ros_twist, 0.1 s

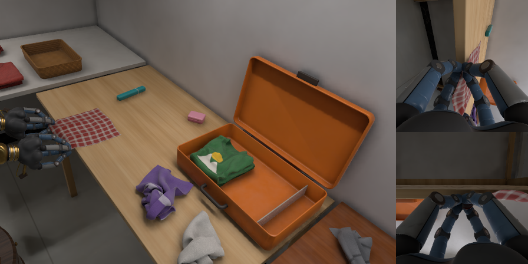R 595 -91 3, 93 -1 -37, 27 71 65, 2, tips 0 -10 177, 10 -1 177, 0 12 178, -8 1 175. L 600 115 3, 93 -1 -37, 27 70 66, 0, tips 0 10 177, 11 0 177, 1 -10 177, -10 1 177. Base. Camera 369 -1096 850, 54 58 -61, 77 -63 8

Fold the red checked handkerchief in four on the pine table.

right_twist: {linear: {x: 0.004, y: -0.004, z: 0.020}, angular: {x: 0.04, y: 0.04, z: -0.02}}
right_gripper: {position: 0.000}
right_thumb: {thumb_x: 0.000, thumb_y: 0.000, thumb_z: 0.000}
right_index: {index_x: 0.000, index_y: 0.000, index_z: 0.000}
right_middle: {middle_x: 0.000, middle_y: 0.000, middle_z: 0.000}
right_ring: {ring_x: 0.000, ring_y: 0.000, ring_z: 0.000}
left_twist: {linear: {x: 0.004, y: 0.005, z: 0.025}, angular: {x: -0.01, y: 0.05, z: 0.00}}
left_gripper: {position: 0.000}
left_thumb: {thumb_x: 0.000, thumb_y: 0.000, thumb_z: 0.000}
left_index: {index_x: 0.000, index_y: 0.000, index_z: 0.000}
left_middle: {middle_x: 0.000, middle_y: 0.000, middle_z: 0.000}
left_ring: {ring_x: 0.000, ring_y: 0.000, ring_z: 0.000}
cmd_vel: {linear: {x: 0.000, y: 0.000}, angular: {z: 0.00}}
